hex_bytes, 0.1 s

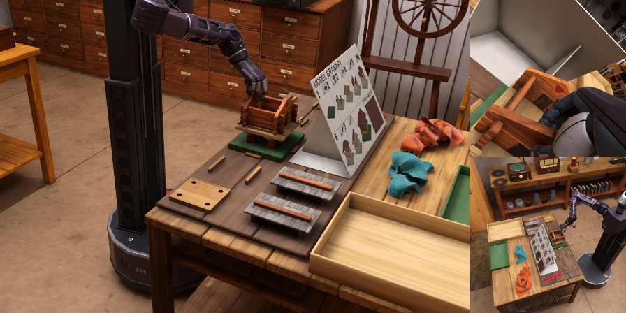R 81 609 1465, 2 100 -1, 85 -2 -53, 19, tips 12 23 105, 20 56 106, 5 55 105, -8 34 52, -18 33 47. Base. Camera 778, 1 49 87, 100 -3 0

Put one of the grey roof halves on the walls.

7FC7FF7CC800800800ACE8017E580080281380080081B800800800800800800800800800800
